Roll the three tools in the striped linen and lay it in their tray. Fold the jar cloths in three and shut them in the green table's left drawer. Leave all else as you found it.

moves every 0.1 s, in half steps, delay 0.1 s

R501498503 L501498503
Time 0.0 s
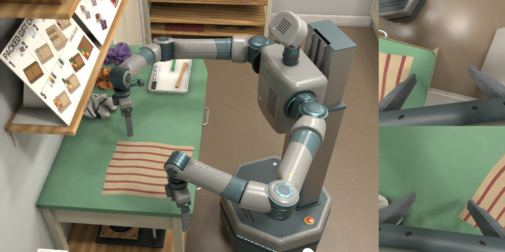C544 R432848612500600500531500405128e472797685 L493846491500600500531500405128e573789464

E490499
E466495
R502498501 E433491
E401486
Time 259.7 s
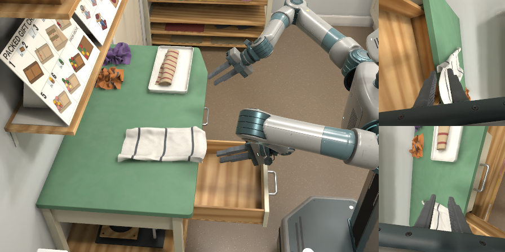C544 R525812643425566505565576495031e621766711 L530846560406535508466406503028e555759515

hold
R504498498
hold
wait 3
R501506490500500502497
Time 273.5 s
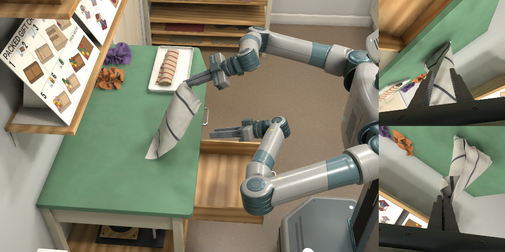C544 R496778594413548508511536407002e575774666 L523819569411536529458463417040e557792470

R476420472462520501500e478470450 L480462506537498491500e513512467
R478420472464520501500 L483462508538498493500e512510471
R480428474468518501500 L482466506534498493500
R482440477472514502500 L486470505530498493500
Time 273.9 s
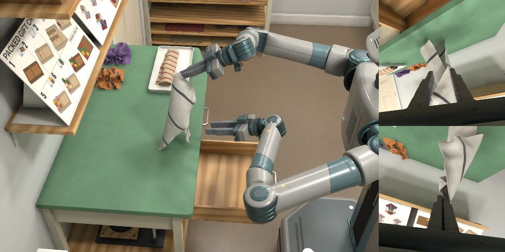C544 R491764589414550508499514401002e571769657 L520813570413534536458486410040e559794464

R487452485478510502500 L490476505522500494500
R491464489484508501500 L494482504516500497500
R497478494
hold
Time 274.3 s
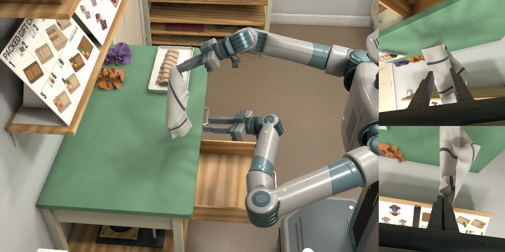C544 R489756586414551507493501400002e569766651 L517809571414532540458499409040e560796462

hold
hold
hold
hold
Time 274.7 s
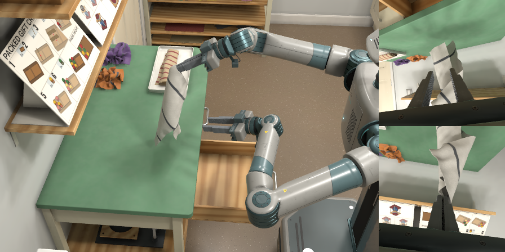C544 R489755586414550507492500400002e569765650 L517809571414532540458500409040e560796461

hold
hold
hold
hold
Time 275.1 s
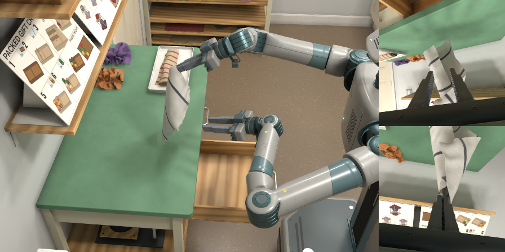C544 R489755586414550507492500400002e569765650 L517809571414532540458500409040e560796461

R502496500498500500500
hold
hold
hold
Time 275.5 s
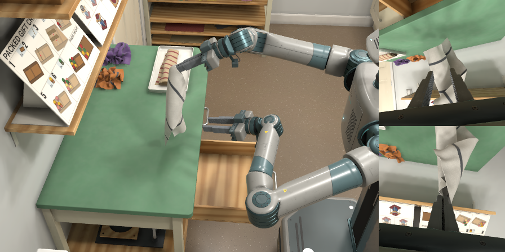C544 R488755586414550506492500400002e569765650 L517809571414532540458500409040e560796461

hold
hold
L502498502
R504498502 L502498502502500500500
